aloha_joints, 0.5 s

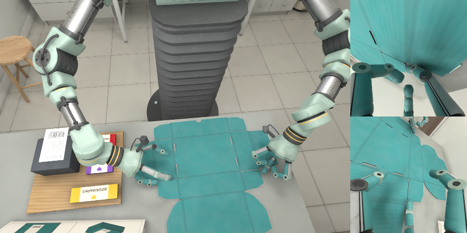R joints 49 43 -67 72 138 -55 19, 571 -160 50, 23 82 -53, 97 -22 8, 99, tips 0 -58 147, 50 29 147, -49 31 147. L joints 52 43 -72 88 74 -52 8, 596 195 12, 44 -37 -82, -51 65 -57, 10, tips 0 -2 146, 16 -9 109, -16 -10 108. Torso joints 434. Base. Camera 708 -139 697, -46 5 -89, 10 100 1
[0.906, 0.758, -1.261, 1.541, 1.291, -0.905, 0.146, 0.07, 0.000, -0.002, 0.146, 0.016, -0.009, 0.109, -0.016, -0.010, 0.108, 0.857, 0.756, -1.164, 1.265, 2.412, -0.954, 0.334, 0.70, 0.000, -0.058, 0.147, 0.050, 0.029, 0.147, -0.049, 0.031, 0.147, 0.434, 0.000, 0.000, 0.000]

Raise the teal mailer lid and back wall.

[0.812, 0.904, -1.250, 1.762, 1.186, -0.892, 0.259, 0.07, 0.000, 0.001, 0.147, 0.016, -0.010, 0.109, -0.016, -0.010, 0.108, 0.790, 0.856, -1.221, 1.566, 2.241, -0.739, 0.440, 0.70, 0.000, -0.058, 0.147, 0.050, 0.028, 0.147, -0.052, 0.028, 0.147, 0.434, 0.000, 0.000, 0.000]
